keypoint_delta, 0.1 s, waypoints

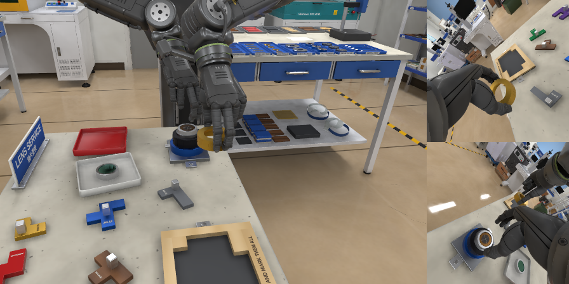R -48 275 659, 0 100 0, 48 0 -87, 58, tips 13 4 105, 20 74 106, 5 75 105, -8 34 55, -18 33 50. L 11 250 489, 0 100 0, -33 0 94, 52, tips 14 -7 105, 20 -71 106, 5 -71 105, -9 -36 47, -18 -35 43. Base. Camera 381, 2 47 88, 100 -3 0

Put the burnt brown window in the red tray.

R500518499499500504504499496t500500500i500500500m500500500r500500500l500500500 L500500499505500488496500515t501475496i499513499m500512498r500500500l501501500 B500500500
